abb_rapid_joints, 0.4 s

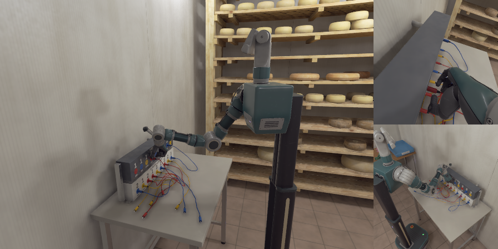R joints 31 7 -11 78 -19 -106 125, 609 -242 166, 41 4 -91, -42 -88 -23, 13, tips 17 27 106, 18 67 108, 7 44 74, -10 39 64, -21 39 59. Torso joints 867. Base. Camera 411 1027 733, -1 -96 -27, -100 1 -2
MoveAbsJ [31.0,6.6,-11.3,78.0,-19.4,-105.7,125.3], vmax, fine, tool0;
g_MoveTo 13.2;
Set_thumb [17.4,27.1,106.1];
Set_index [17.6,66.9,107.9];
Set_middle [6.6,43.7,73.6];
Set_ring [-10.0,39.3,64.2];
Set_little [-21.5,38.8,58.9];
Set_torso [866.7];
Set_base [0.0,0.0,0.0];

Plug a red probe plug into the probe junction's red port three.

MoveAbsJ [23.6,11.0,-15.0,94.2,-16.4,-108.2,116.3], vmax, fine, tool0;
Set_thumb [17.5,27.0,106.1];
Set_index [17.6,67.1,108.0];
Set_middle [6.6,44.1,73.4];
Set_ring [-10.0,39.7,65.7];
Set_little [-21.0,38.8,58.9];
Set_base [0.1,-0.1,0.0];
